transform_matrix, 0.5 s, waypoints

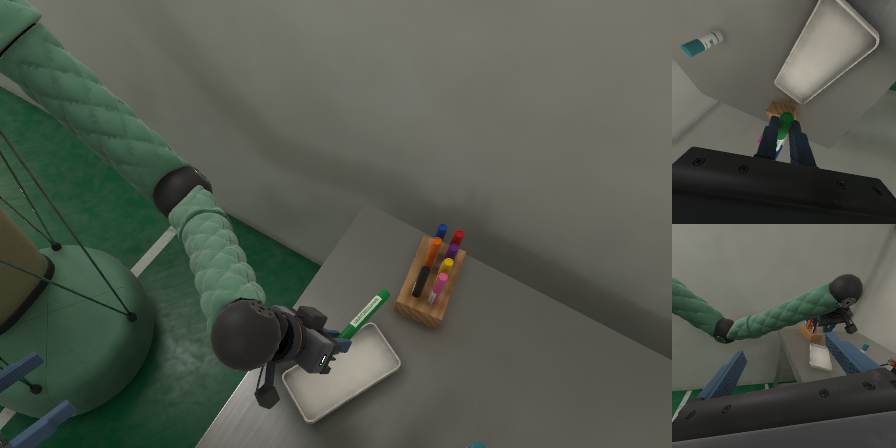R 598 -192 247, 33 94 -7, 88 -28 38, 110. L 907 65 164, 43 48 -77, -90 29 -32, 16. Camera 1003 -213 990, -20 49 -85, 90 44 4
right matrix: -0.338 0.881 0.332 0.598 0.187 -0.283 0.941 -0.192 0.922 0.380 -0.069 0.247; gripper: 0.110
left matrix: -0.066 -0.902 0.426 0.907 -0.832 0.286 0.476 0.065 -0.551 -0.324 -0.769 0.164; gripper: 0.016

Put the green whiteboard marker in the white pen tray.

right matrix: -0.339 0.880 0.332 0.598 0.188 -0.283 0.941 -0.193 0.922 0.381 -0.069 0.247
left matrix: -0.433 -0.853 0.291 0.896 -0.723 0.521 0.453 0.031 -0.538 -0.015 -0.843 0.076; gripper: 0.000
